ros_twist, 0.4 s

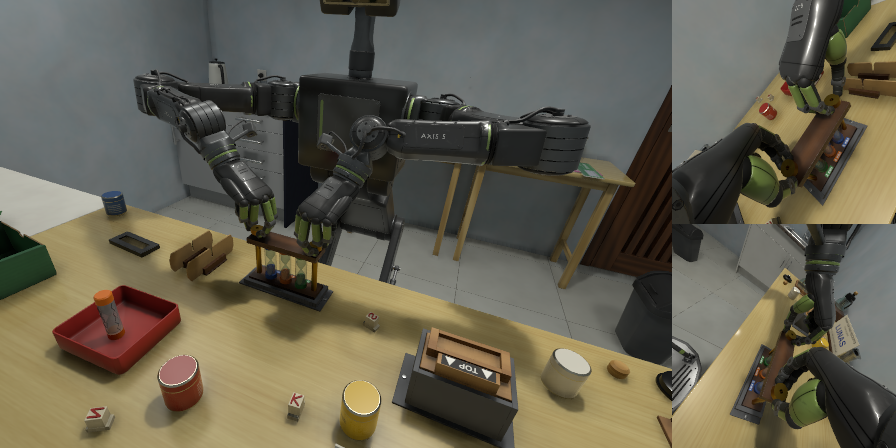R 424 -65 132, 0 -1 -100, 16 99 -1, 18, tips 14 30 124, 25 63 125, 7 63 124, -10 40 60, -21 39 54. L 427 70 130, -1 0 -100, -90 44 1, 17, tips 15 -28 124, 24 -62 126, 6 -57 124, -10 -41 63, -21 -40 56. Base. Camera 912 279 466, -83 -29 -48, -37 93 7

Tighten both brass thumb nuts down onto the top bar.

right_twist: {linear: {x: -0.001, y: -0.001, z: -0.003}, angular: {x: -0.03, y: 0.01, z: -1.44}}
right_gripper: {position: 0.003}
right_thumb: {thumb_x: 0.000, thumb_y: 0.000, thumb_z: 0.000}
right_index: {index_x: 0.000, index_y: 0.000, index_z: 0.000}
right_middle: {middle_x: 0.000, middle_y: 0.000, middle_z: 0.000}
right_ring: {ring_x: 0.000, ring_y: 0.002, ring_z: -0.008}
right_little: {little_x: -0.001, little_y: 0.001, little_z: -0.003}
left_twist: {linear: {x: 0.001, y: -0.001, z: 0.004}, angular: {x: -0.03, y: 0.00, z: -1.43}}
left_gripper: {position: 0.002}
left_thumb: {thumb_x: 0.000, thumb_y: 0.000, thumb_z: 0.000}
left_index: {index_x: -0.002, index_y: 0.005, index_z: -0.002}
left_middle: {middle_x: 0.000, middle_y: 0.004, middle_z: 0.000}
left_ring: {ring_x: 0.000, ring_y: -0.001, ring_z: -0.008}
left_little: {little_x: -0.001, little_y: 0.000, little_z: -0.004}
cmd_vel: {linear: {x: 0.000, y: 0.000}, angular: {z: 0.000}}
